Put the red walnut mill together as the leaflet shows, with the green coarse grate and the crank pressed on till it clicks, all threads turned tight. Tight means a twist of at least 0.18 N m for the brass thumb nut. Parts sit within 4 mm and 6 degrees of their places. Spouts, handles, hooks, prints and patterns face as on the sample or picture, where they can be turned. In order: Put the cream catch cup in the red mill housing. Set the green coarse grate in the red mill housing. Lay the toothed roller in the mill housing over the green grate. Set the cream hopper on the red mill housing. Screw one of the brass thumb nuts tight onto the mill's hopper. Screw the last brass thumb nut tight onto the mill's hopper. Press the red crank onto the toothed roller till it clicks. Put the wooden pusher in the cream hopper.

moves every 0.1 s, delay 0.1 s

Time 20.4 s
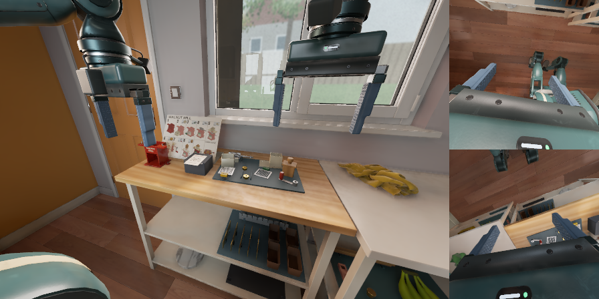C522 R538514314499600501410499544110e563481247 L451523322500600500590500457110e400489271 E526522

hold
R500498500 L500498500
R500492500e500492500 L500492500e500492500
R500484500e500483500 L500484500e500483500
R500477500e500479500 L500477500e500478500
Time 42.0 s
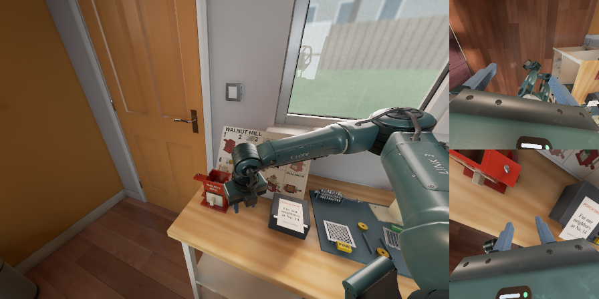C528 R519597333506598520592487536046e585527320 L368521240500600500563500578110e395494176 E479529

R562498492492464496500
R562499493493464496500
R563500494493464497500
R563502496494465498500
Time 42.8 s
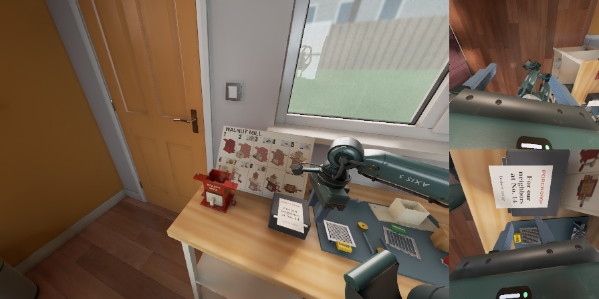C528 R569597328498600504516496599046e625548275 L368520240500600500563500578110e395494176 E479529

R564506500495464502500e503515472
R563507501495465503500e502509479
R563507502496464503500e501505487
R563507502497466504500
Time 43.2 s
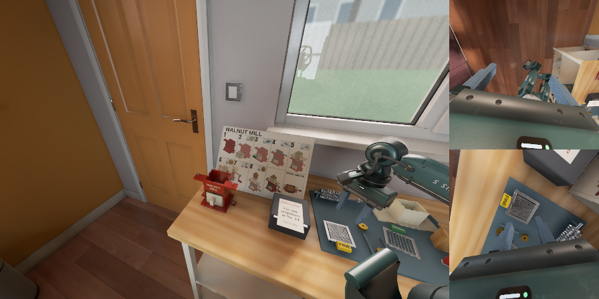C528 R599600327492599494456502590046e627556261 L368521240500600500563500578110e395494176 E479529

R563508502497470504500
R563508503498476503500
R563508504498483502500
R560508504499490501500
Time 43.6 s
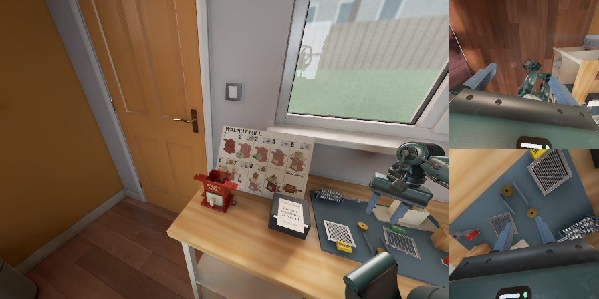C528 R623602328489599488426500567046e627554260 L368520240500600500563500578110e395494176 E479529

R553507504500495499500
R540505503
R527503502
R514501501
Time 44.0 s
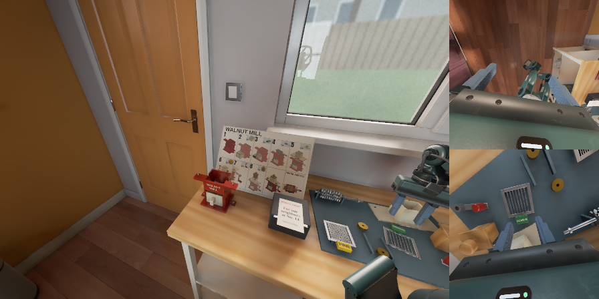C528 R644605329489598486420499560046e627551265 L368520240500600500563500578110e395494176 E479529

hold
hold
R501500501
hold
hold
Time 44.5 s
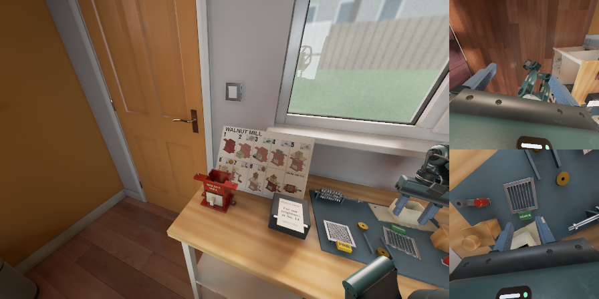C528 R648606329490599486420500560046e627550266 L368520240500600500563500578110e395494176 E479529

hold
R499505500500500500503
R499511500
R498519499
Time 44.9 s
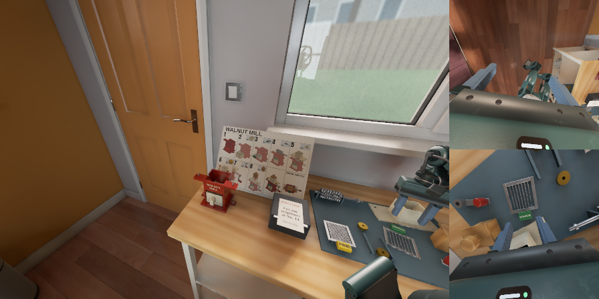C528 R648607329490599486420500560049e627550266 L368520240500600500563500578110e395494176 E479529

R498525499500501501500e499505500
R498525499
R499521500
R499514500
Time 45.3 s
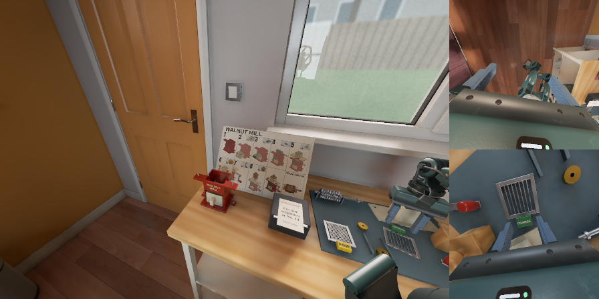C528 R647616329489598486421499561049e627551267 L368520240500600500563500578110e395494176 E479529

R499507500
R500503500
hold
hold
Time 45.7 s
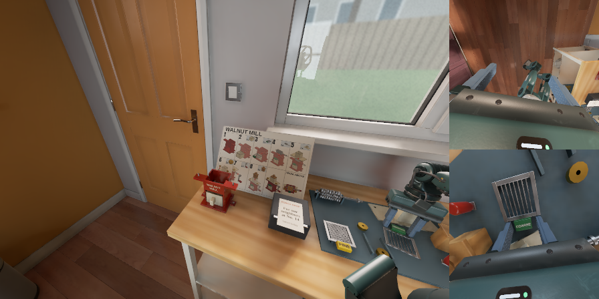C528 R647620329489598486421500561049e626551268 L368521240500600500563500578110e395494176 E479529

R500500500500500500479
hold
hold
hold
hold
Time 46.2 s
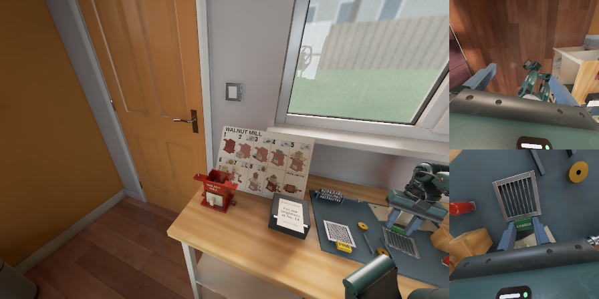C528 R647620329489598486421500561034e626551268 L368521240500600500563500578110e395494176 E479529

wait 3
R500496500
R500490500
R495482500
R488476500
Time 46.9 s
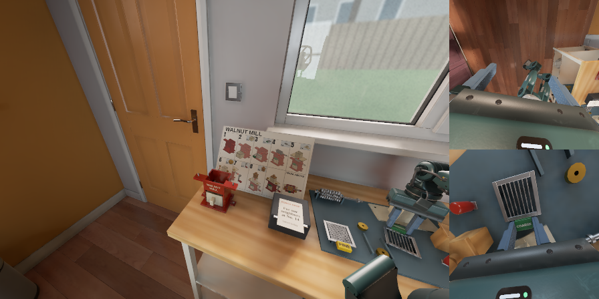C528 R647618329489598486421500561033e627551267 L368521240500600500563500578110e395494176 E479529

R477472499
R466471497500502499500e502504487
R454473496500505499500e501507486
R446477496500510499500e500507490
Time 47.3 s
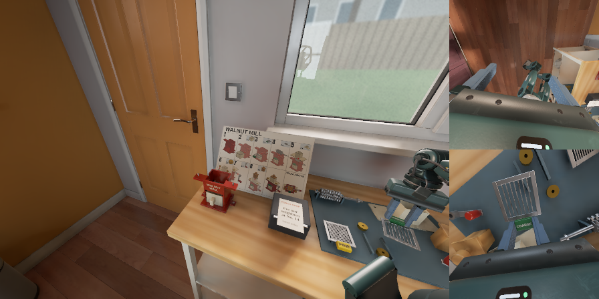C528 R637607328490599487421500561033e627552262 L368520240500600500563500578110e395494176 E479529

R442480496500518498500e501498493
R440483496500525497500e501494497
R438485495501532496500
R438486495501535496500
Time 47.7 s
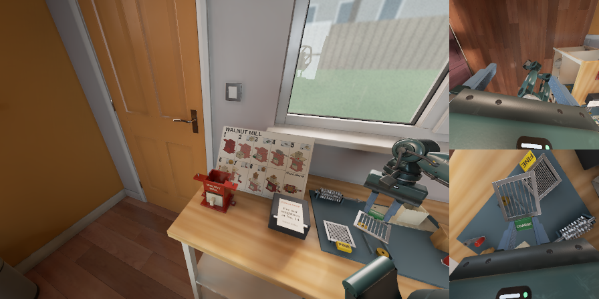C528 R613598327491599489439503579033e628552259 L368521240500600500563500578110e395494176 E479529

R439489494501536497500
R438490495502537497500e498496519
R438491495502538497500e496495527
R437491495502538498500
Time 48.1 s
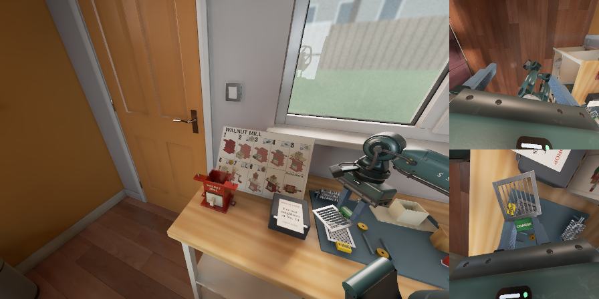C528 R591594325494600494480505598033e627550263 L368521240500600500563500578110e395495176 E479529

R437493496503538499500
R437494495503538499500
R437495496503538500500
R436496496503538501500
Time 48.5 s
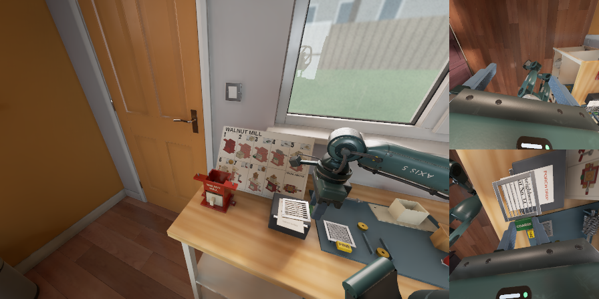C528 R561589322499600501543500590033e623544280 L368521240500600500563500578110e395494176 E479529

R437497496503537501500e460475558
R437498497503537501500
R437499498504537502500
R436501499504537502500
